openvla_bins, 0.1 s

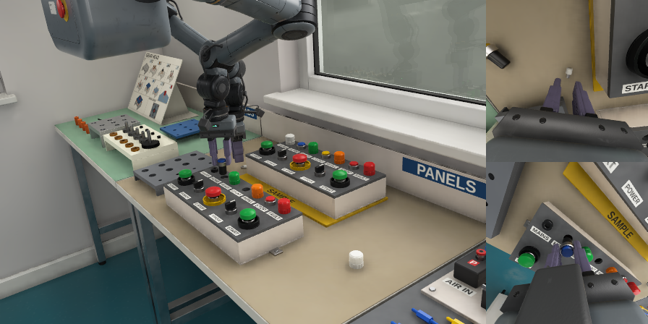R -59 -6 1334, 9 93 37, 99 -4 -15, 27. L -16 -18 1543, 10 92 38, 20 36 -91, 25. Base. Camera 601, -10 -92 -37

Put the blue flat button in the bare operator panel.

129 131 129 128 128 128 1 128 128 128 128 128 128 69 128 128 128
